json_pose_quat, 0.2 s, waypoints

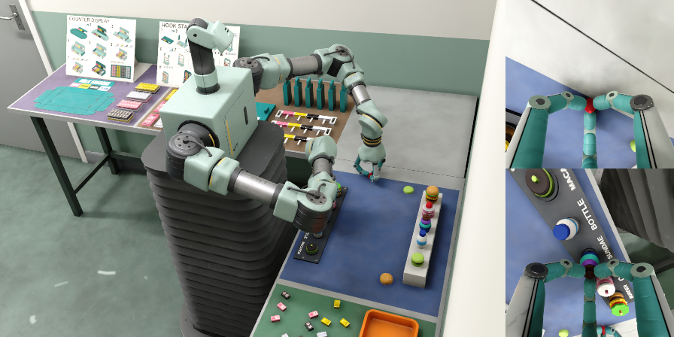R 341 47 59, 1 0 -100, -50 87 0, 14, tips 0 -16 132, 14 8 133, -12 7 133. L 438 304 7, 0 0 -100, 50 86 0, 13, tips 0 14 132, 11 -8 133, -14 -8 133. Base. Camera 732 -1162 1262, -36 69 -62, 92 37 -11
{"right": {"position": [0.341, 0.047, 0.059], "rotation": [0.002, -0.259, 0.966, -0.002], "gripper": 0.014, "thumb": [0.000, -0.016, 0.132], "index": [0.014, 0.008, 0.133], "middle": [-0.012, 0.007, 0.133]}, "left": {"position": [0.438, 0.304, 0.007], "rotation": [0.002, -0.261, -0.965, -0.001], "gripper": 0.013, "thumb": [0.000, 0.014, 0.132], "index": [0.011, -0.008, 0.133], "middle": [-0.014, -0.008, 0.133]}, "base": [0.000, 0.000, 0.000]}

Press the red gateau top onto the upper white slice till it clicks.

{"right": {"position": [0.341, 0.046, 0.058], "gripper": 0.021, "thumb": [0.000, -0.020, 0.132], "index": [0.017, 0.010, 0.133], "middle": [-0.015, 0.009, 0.133]}, "left": {"position": [0.436, 0.302, 0.023], "gripper": 0.000, "thumb": [0.000, 0.003, 0.124], "index": [-0.002, 0.001, 0.122], "middle": [0.003, -0.001, 0.120]}}
